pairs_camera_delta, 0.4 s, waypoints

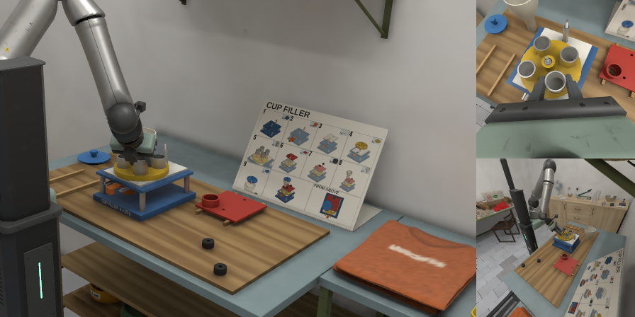R -265 8 1734, 7 48 87, 99 10 -13, 39. Base. Camera 1590, 5 -93 -35

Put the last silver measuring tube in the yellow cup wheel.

position x=-1 y=+9 z=+2 rotation rx=-0.1 ry=+0.5 rz=+0.2 grip=-10 | base forward=+0 left=+0 turn_left=+0.0
